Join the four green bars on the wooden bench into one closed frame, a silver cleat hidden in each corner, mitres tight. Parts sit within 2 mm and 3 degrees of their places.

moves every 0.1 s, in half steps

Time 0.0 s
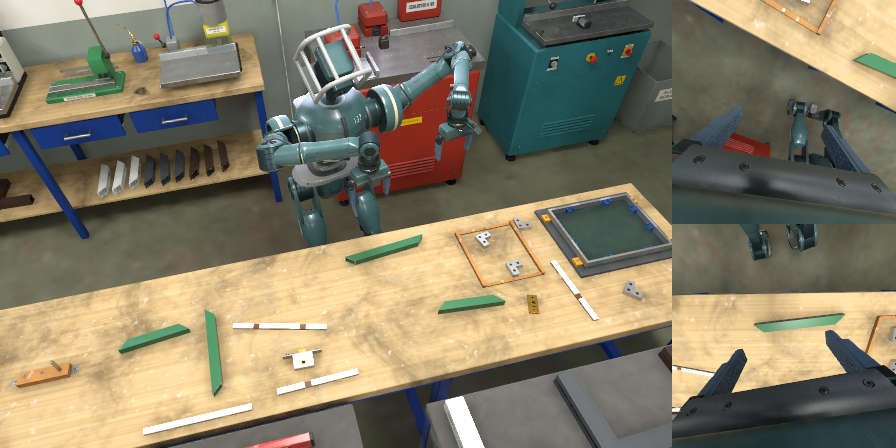C547 R515777532499600501591500541110e441732538 L593779586501600501409501459110e603726661

hold
B501501500
B503504502
B506509504
B510514505
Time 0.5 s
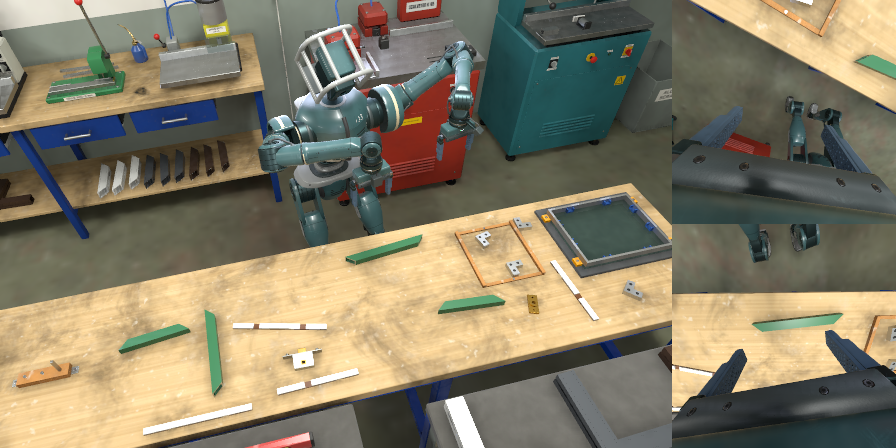C547 R517777532500600501591500542110e444732537 L595779586501600501409501459110e605726661

B513518506
B515522508
B517526510
B520528511
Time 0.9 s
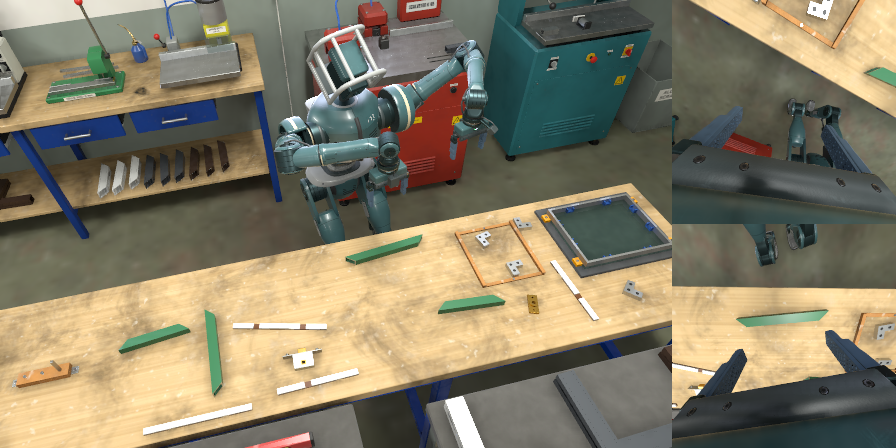C547 R532777531500600501590500544110e458732534 L608779587501600501410501457110e616726662

B522531512
B523534513
B524535513
B525536513
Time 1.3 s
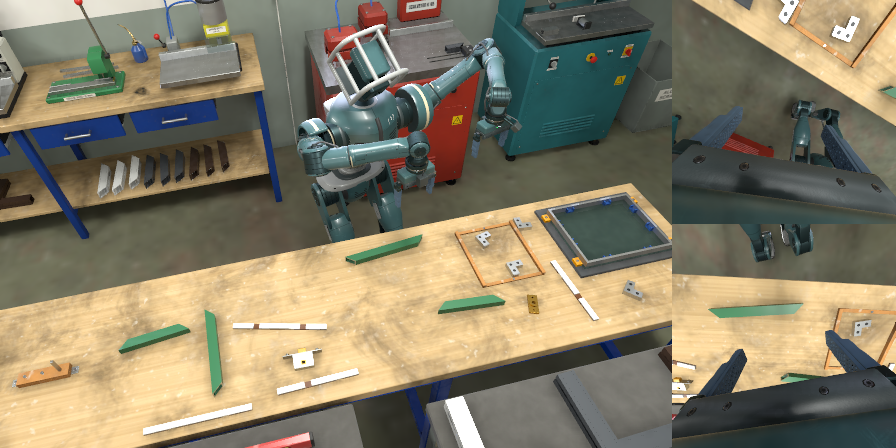C547 R554777530499600501588500547110e479732530 L627779589501600501412501453110e633726664

B525537514
B526538514
B526537514
B524535513
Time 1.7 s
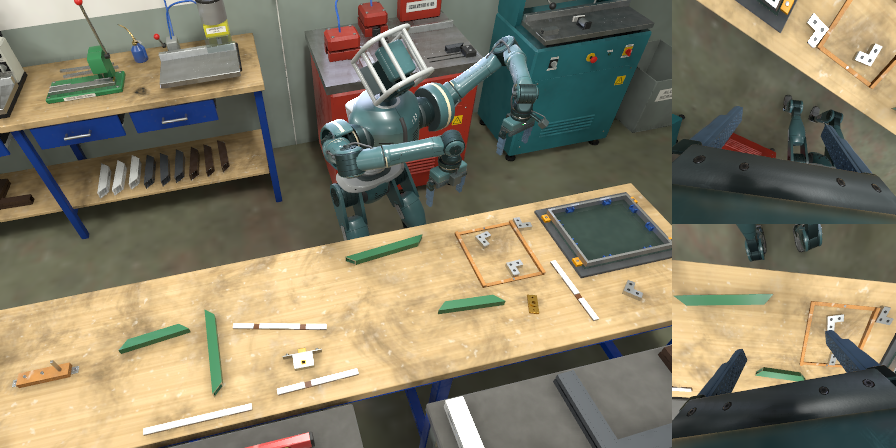C547 R575777530499600501586500550110e504732527 L647779591500600501413501450110e651726667

B523534513
B522532512
B521529511
B519526510
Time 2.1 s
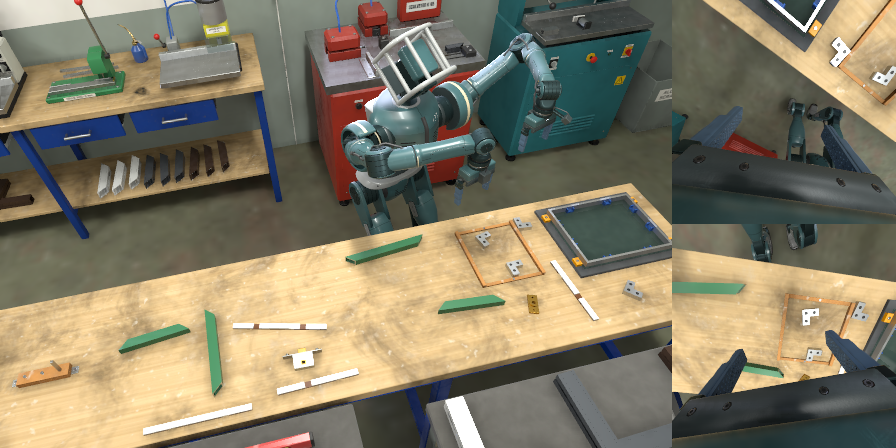C547 R599777530499600500584500554110e525732525 L668779595500600501416501446110e667726670

B516523509
B513520508
B510515506
B508511504
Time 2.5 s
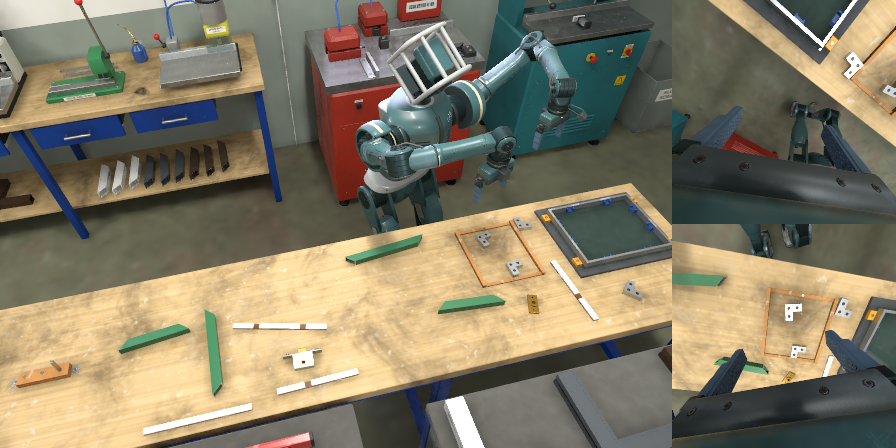C547 R612777531499600500583500556110e539732524 L679779597500600501417501444110e677726673

B505507502
hold
hold
hold
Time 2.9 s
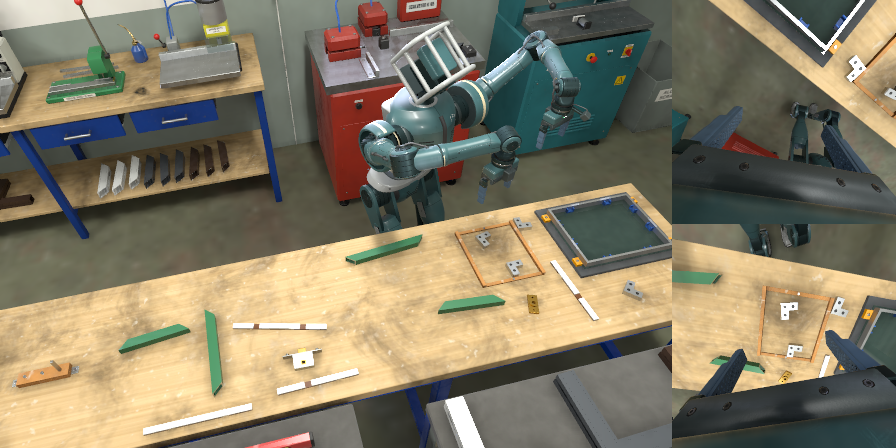C547 R615777531499600500583500556110e541732524 L682779598500600501417501444110e679726673

hold
hold
hold
hold
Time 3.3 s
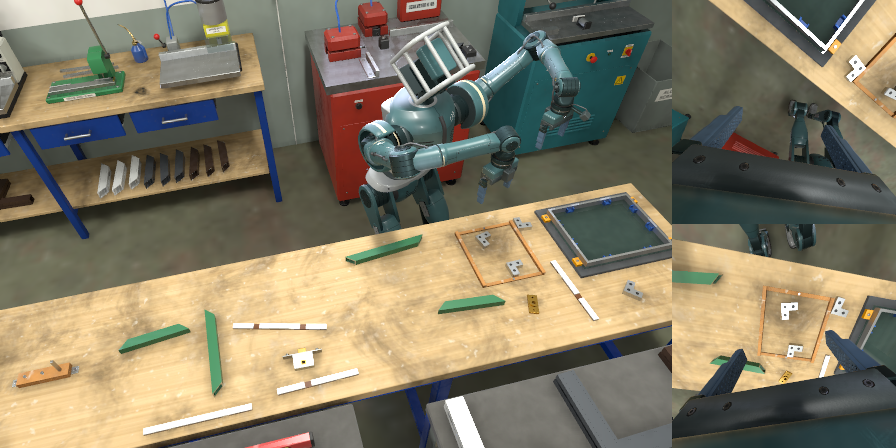C547 R615777531499600500583500556110e541732524 L682779598500600501417501444110e679726673

R498504493500514500460 L500500500500500500460
R494510486500530500460 L500500500500500500460
R488516476500552500460 L500500500500500500460
R484522468500570500460 L500500500500500500460
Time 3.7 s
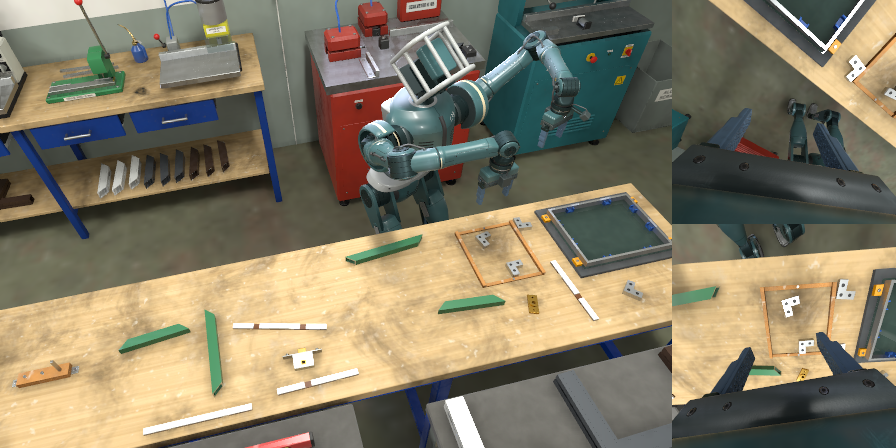C547 R613780527499600501596501530082e540733523 L682779598500600501417501444082e679726673

R484524464500582500465e480496498 L500500500500500500460
R484524462500586500500 L500500500500500500467
R482524461498586499500
R483526459498588499500
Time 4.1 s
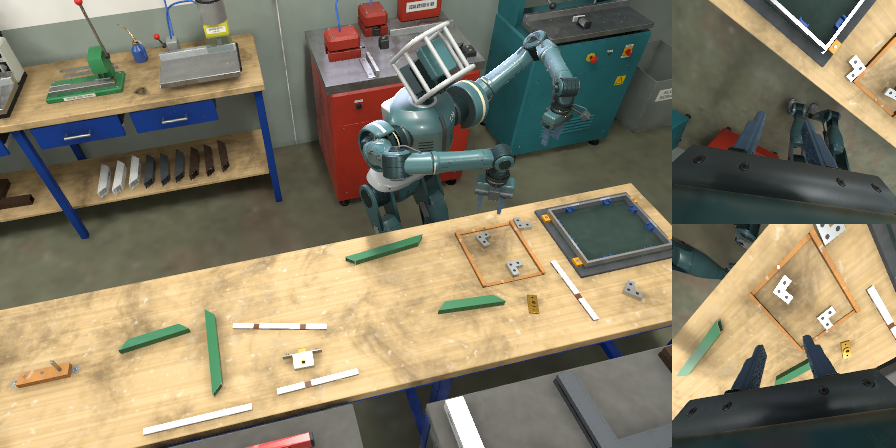C547 R610785520499600500596501473052e535733522 L682779598500600501417501444051e679726673

R482526461500586500500e484498499
R482526461500586500500e485496500
R482524461500586500500e486498498
R482526461500588500500e488500498
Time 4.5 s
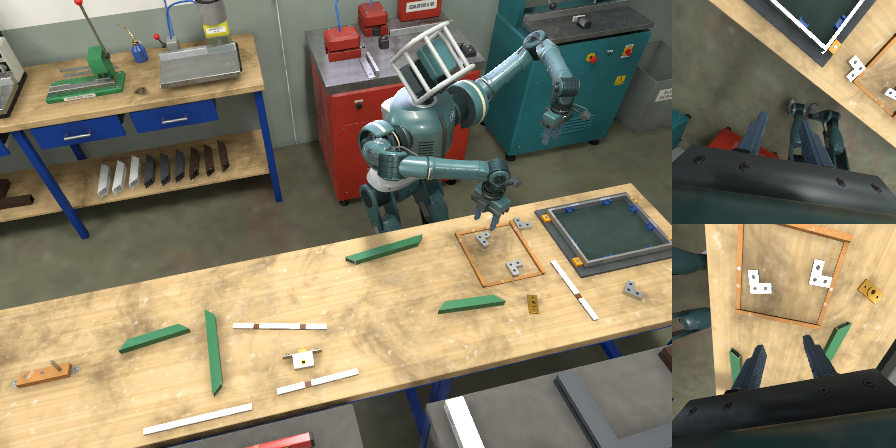C547 R605791510499600501552501415052e532732522 L682779598501600501417501444045e679725673

R484526462498588499500
R484526462498586499500
R482526461501586498500
R482526461501586498500
